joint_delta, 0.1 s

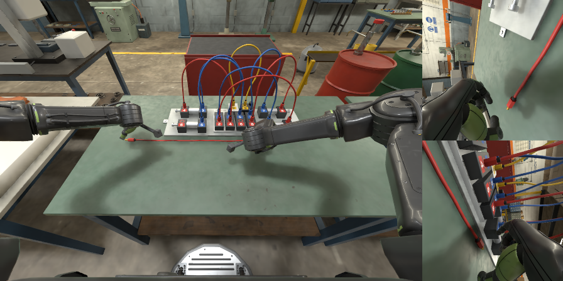R joints 95 30 -124 104 -148 89 -101, 538 -241 42, 13 -65 -75, 99 2 16, 54, tips 15 4 123, 10 102 121, 6 44 74, -9 40 66, -21 39 60. L joints 100 44 -123 96 44 -74 52, 552 362 55, -7 65 -76, -100 0 10, 13, tips 17 -27 106, 18 -67 108, 6 -44 74, -10 -40 66, -21 -39 59. Torso joints 412. Base. Head 0 49. Camera 94 2 529, 66 0 -75, 0 -100 0

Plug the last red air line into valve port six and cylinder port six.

R490505495509530476477478t499500500i508473503m500499500r500500500l500500500 L501500500499501500498501t500501501m500500501r500500499l500500499 B500500501
